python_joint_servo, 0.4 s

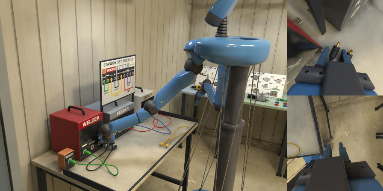R joints 39 -2 118 17 -103 -48, 408 -399 982, 33 9 -94, 26 -97 0, 26. L joints 52 38 31 37 -77 -106, 505 551 860, 43 -40 -81, -68 -73 0, 41. Torso joints 785. Base. Camera -759 1526 1713, 66 -69 -29, -72 -70 3
right.servo_j([0.676, -0.039, 2.066, 0.290, -1.803, -0.839])
right.gripper.move(0.026)
left.servo_j([0.911, 0.666, 0.549, 0.643, -1.340, -1.857])
left.gripper.move(0.041)
torso.move(0.785)
base.move(0.000, 0.000, 0.000)

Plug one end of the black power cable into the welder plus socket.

left.servo_j([0.911, 0.676, 0.529, 0.643, -1.337, -1.868])
left.gripper.move(0.001)
